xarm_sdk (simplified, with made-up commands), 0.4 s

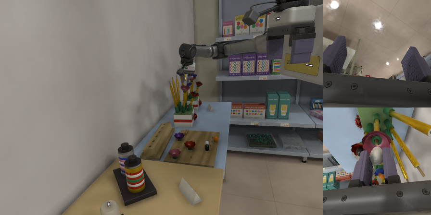R 513 -356 303, 9 -26 -96, 97 -20 15, 20. L 342 327 466, 0 0 -100, 0 -100 0, 94. Base. Camera 644 832 525, 2 -95 -30, -100 1 -9
right.set_servo_cartesian([513.4, -355.8, 303.5, 171.4, 13.5, 76.1])
right.set_gripper_position(185)
left.set_servo_cartesian([342.0, 327.2, 466.2, 180.0, 0.0, 0.0])
left.set_gripper_position(850)
base.move(0.0, 0.0, 0.0)

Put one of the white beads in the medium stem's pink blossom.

right.set_servo_cartesian([514.0, -359.4, 291.0, 171.5, 13.0, 76.6])
right.set_gripper_position(162)
base.move(-0.1, 0.1, 0.0)
